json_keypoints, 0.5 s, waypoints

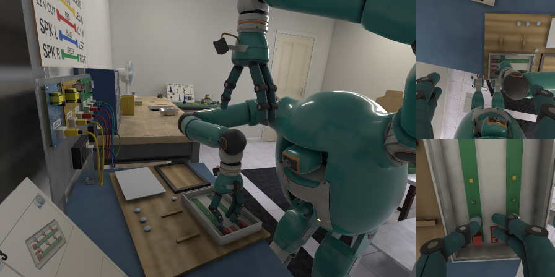R 392 -39 42, 0 0 -100, -100 -3 0, 17, tips 0 -18 145, 12 17 147, -12 17 147. L 437 44 382, 0 0 -100, 0 -100 0, 126, tips 0 75 145, 12 -74 147, -12 -74 147. Base. Camera 732 414 445, -48 -83 -28, -87 48 7
{"right": {"points": [392.2, -39.9, 162.0, 410.8, -39.0, 42.0, 373.4, -40.0, 42.0], "thumb": [0.0, -17.5, 145.1], "index": [11.5, 17.0, 146.8], "middle": [-11.5, 17.2, 146.8]}, "left": {"points": [437.0, 44.3, 501.6, 437.0, -28.7, 381.6, 437.0, 117.4, 381.6], "thumb": [0.0, 75.1, 145.4], "index": [11.5, -74.0, 146.6], "middle": [-11.5, -74.0, 146.6]}, "base": [0.0, 0.0, 0.000]}

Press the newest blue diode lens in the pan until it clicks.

{"right": {"points": [391.6, -39.8, 149.9, 409.8, -39.0, 29.7, 371.3, -40.1, 30.1], "thumb": [0.0, -18.4, 145.7], "index": [11.5, 16.8, 146.8], "middle": [-11.5, 17.0, 146.8]}, "left": {"points": [437.4, 44.5, 501.2, 437.4, -28.6, 381.2, 437.4, 117.5, 381.2]}}
